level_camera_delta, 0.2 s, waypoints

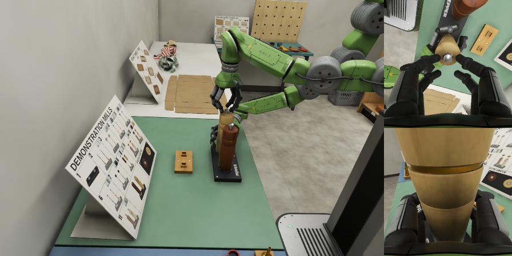R 136 580 841, -46 11 -88, -89 0 46, 24, tips 18 -20 146, 18 20 147, -18 20 147, -18 -20 147. L 149 453 900, 0 100 0, -94 0 -35, 27, tips 19 21 147, 18 -22 146, -18 -22 147, -18 21 147. Base. Camera 1480, 2 52 85, 100 -5 0

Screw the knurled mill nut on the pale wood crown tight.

R500500500500501500501t500500500i500500500m500500500r500500500 L492500495500439500501t500500500i500500500m500500500r500499499 B499500500
